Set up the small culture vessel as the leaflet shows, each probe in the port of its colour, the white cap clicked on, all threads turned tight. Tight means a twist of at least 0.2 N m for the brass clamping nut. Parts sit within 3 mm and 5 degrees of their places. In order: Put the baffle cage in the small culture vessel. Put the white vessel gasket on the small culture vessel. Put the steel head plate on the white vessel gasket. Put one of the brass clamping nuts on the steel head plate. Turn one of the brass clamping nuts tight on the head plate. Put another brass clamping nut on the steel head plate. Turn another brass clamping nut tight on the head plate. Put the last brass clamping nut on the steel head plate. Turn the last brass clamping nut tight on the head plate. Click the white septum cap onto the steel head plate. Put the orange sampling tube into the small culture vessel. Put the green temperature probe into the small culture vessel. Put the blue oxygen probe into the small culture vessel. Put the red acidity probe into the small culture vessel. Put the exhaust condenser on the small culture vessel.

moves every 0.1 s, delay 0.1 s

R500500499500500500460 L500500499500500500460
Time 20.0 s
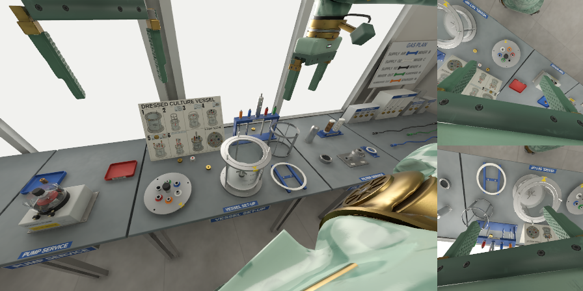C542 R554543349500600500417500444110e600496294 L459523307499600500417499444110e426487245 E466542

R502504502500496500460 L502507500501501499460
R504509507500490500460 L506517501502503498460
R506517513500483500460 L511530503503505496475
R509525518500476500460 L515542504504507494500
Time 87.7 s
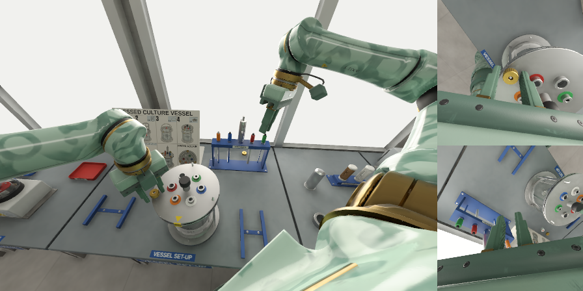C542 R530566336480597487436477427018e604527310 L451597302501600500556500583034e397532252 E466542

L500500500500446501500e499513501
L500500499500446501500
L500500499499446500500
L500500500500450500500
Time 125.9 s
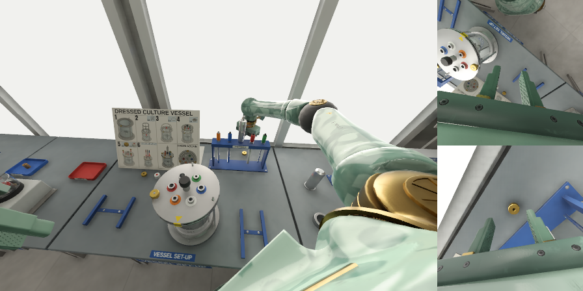C542 R531632395500600500573500431056e564553334 L424565266520597514408523469034e373513197 E466542

R501526495
R501527496
R500523497
R500517499
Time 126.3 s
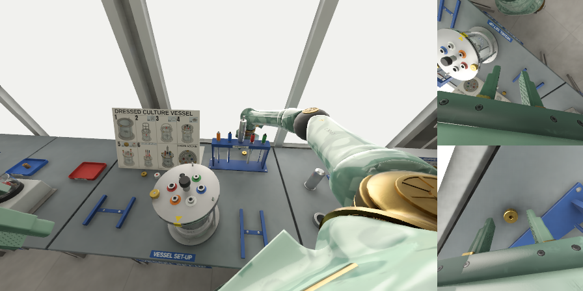C542 R531644393500600500573500431056e562558334 L424565266520597513408523469034e373512197 E466542

R500509499
hold
hold
hold
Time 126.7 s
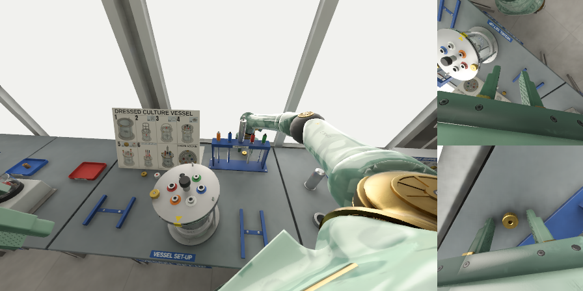C542 R531647392500600500573500431056e560561333 L424565266520597513408523469034e373512197 E466542

R500499500500500500460
R500499500500500500460
R500500500500500500460
R500500500500500500476
hold
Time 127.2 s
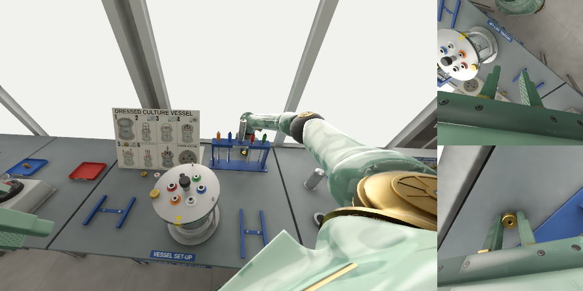C542 R531647393500600500573500431024e560561333 L424565266520597513408523469034e373512197 E466542

hold
R500489500e505490501
R500476500e510482502
R501463499
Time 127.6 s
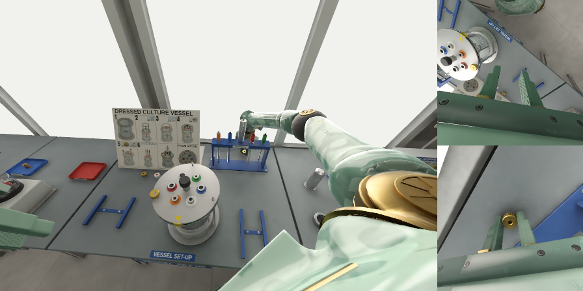C542 R531644393500600500573500431024e561559334 L424565266520597513408523469034e373512197 E466542

R501454499
R500449499
R500447499
R500446499
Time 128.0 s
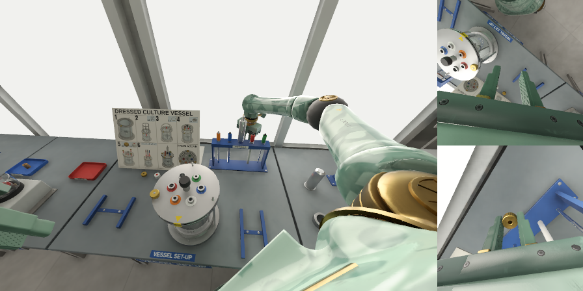C542 R532621392500600501573500431024e570547333 L424565266520597513408523469034e373513197 E466542

R500446499e507477499
R498446499500499500500e504476499
R495446498500497500500e501477499
R487449494499491500500
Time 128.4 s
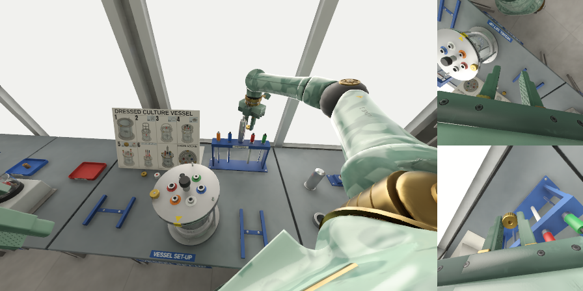C542 R530597392500600501574501433024e573537333 L424565266520597513408523469034e373513197 E466542

R478454490499484500500
R467464486500477500500
R458475482500472500500
R455487480500469500500
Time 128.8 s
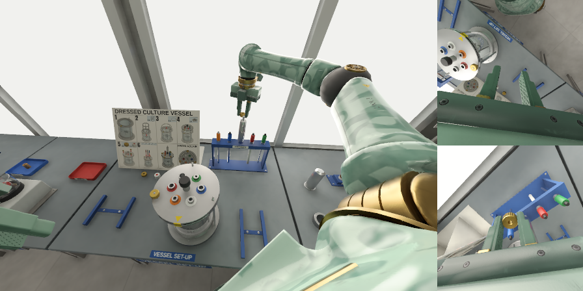C542 R519582387500600501590501455024e569532333 L424565266520597513408523469034e373513197 E466542

R455495479500467500500
R457498476500467500500
R460499473500468500500e482497503
R464500470500468500500
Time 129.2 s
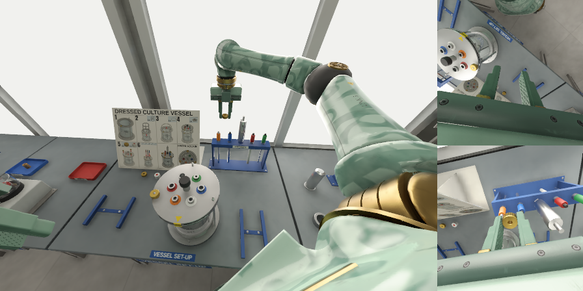C542 R500580377500600501600500505024e560531335 L424565266520597513408523469034e373512197 E466542

R468499467500467500500
R472499463500467500500
R476500459499468500500
R480500455499468500500
